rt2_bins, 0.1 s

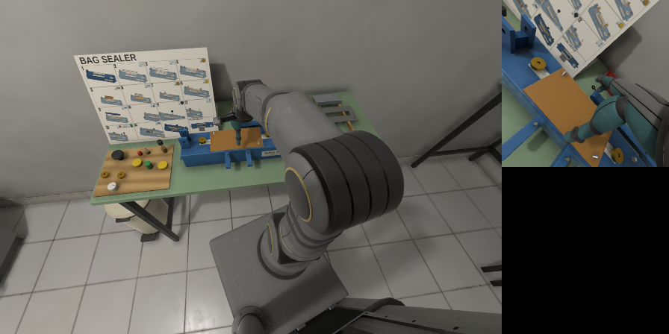R 422 -11 891, -15 11 -98, 97 -16 -16, 81, tips 12 5 106, 22 119 84, 4 111 91. Base. Head -25 57. Camera 3 129 1374, 49 -23 -84, -42 -91 0

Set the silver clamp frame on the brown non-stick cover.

0 128 119 129 128 128 128 0 127 128 128 128 128 128 128 128 128 128 128 128 128 128
